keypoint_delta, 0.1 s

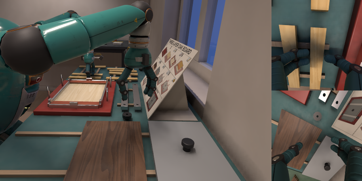R 13 226 553, 1 100 -2, 84 0 54, 71, tips 0 -45 145, 12 44 146, -12 44 147. L -259 338 1061, 2 100 2, 4 2 -100, 33, tips 0 25 129, 12 -25 130, -12 -24 130. Base. Camera 1178, 1 36 93, 100 -4 0

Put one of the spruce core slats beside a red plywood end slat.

R500500500503500502496500498t500500500i500499500m500500500 L499505500501501500501501500t500500500i500500500m500500500 B500500500
